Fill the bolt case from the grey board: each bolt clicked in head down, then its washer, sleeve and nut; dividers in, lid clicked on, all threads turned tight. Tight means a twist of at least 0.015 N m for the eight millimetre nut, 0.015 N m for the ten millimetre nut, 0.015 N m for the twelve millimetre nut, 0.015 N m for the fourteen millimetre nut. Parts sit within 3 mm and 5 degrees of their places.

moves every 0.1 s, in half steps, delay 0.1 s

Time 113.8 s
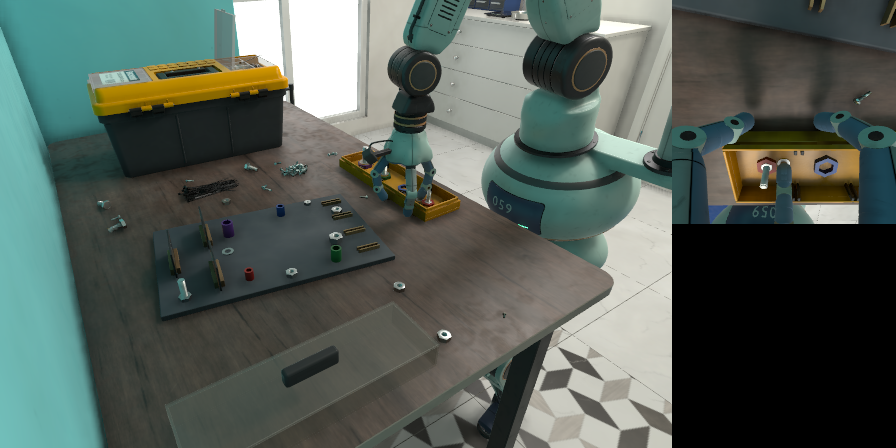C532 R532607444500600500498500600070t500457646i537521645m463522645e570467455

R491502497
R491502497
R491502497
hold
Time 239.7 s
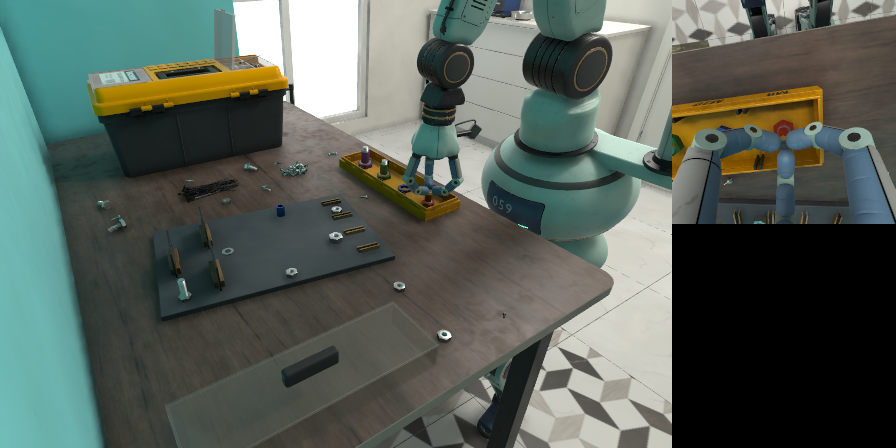C532 R545604445499600501479500402009t500487632i512504632m490508632e579462457

R500504500500612500500i490499495
R500504500499612501500t500505497i490498495m507493495
R500504500499612501500
R500504500500612500500t500507496i488498493m508492494
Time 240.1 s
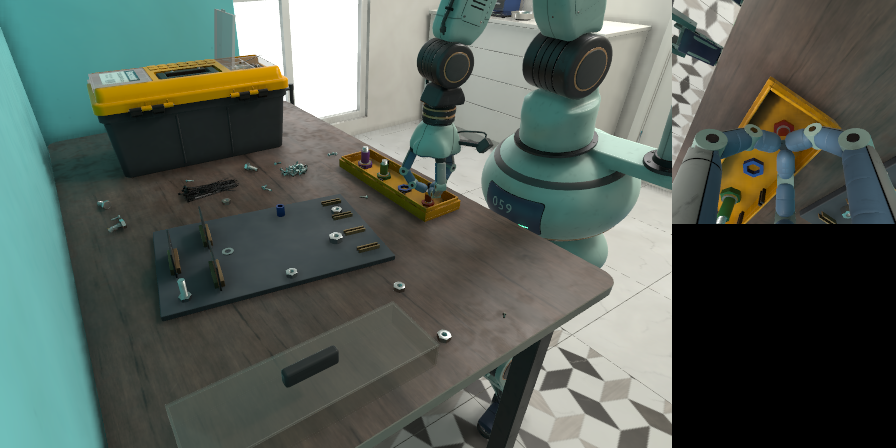C532 R545604445499600500409499460009t500487632i511504632m490508632e579462457

R500500500500480500500
Ri486500492m506489493
hold
hold
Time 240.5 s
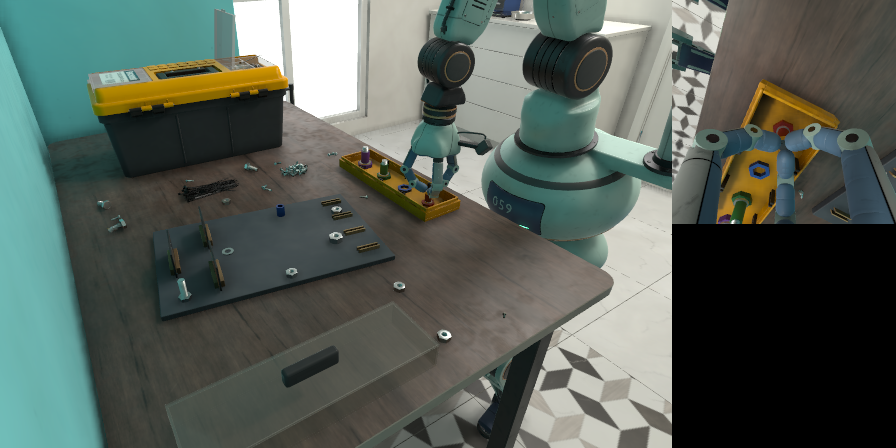C532 R545604445499600500412499452008t500488632i510505632m490508633e580462457

hold
R500500500
Rt500507495i490497493m508490492
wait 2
Rt500506496i492497494m508492494
Rt500503499i496499498m503496498
Rt500499500i501500500m499500500
Rt500497500i503501500m497501500
Rt500495500i505503500m495503500
